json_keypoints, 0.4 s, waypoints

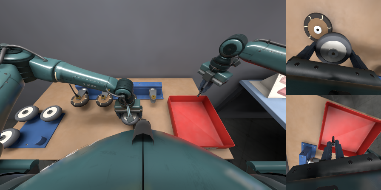R 440 -302 201, 0 0 -100, -87 -50 0, 12. L 348 68 87, 0 0 -100, -1 100 0, 99. Base. Head 0 50. Camera 107 0 548, 64 0 -77, 0 -100 0
{"right": {"points": [439.5, -302.0, 321.2, 453.8, -294.3, 201.3, 426.1, -310.3, 201.2]}, "left": {"points": [348.6, 67.7, 206.9, 347.7, 127.4, 86.9, 348.8, 8.0, 86.9]}, "base": [0.0, 0.0, 0.000], "head": [0.001, 0.871]}

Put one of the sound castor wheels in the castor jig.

{"right": {"points": [439.3, -302.1, 321.3, 448.5, -297.3, 201.4, 431.2, -307.3, 201.3]}, "left": {"points": [362.2, -46.8, 200.0, 361.6, 5.6, 79.8, 362.5, -100.4, 80.3]}, "base": [-0.1, 0.0, 0.000], "head": [0.003, 0.871]}
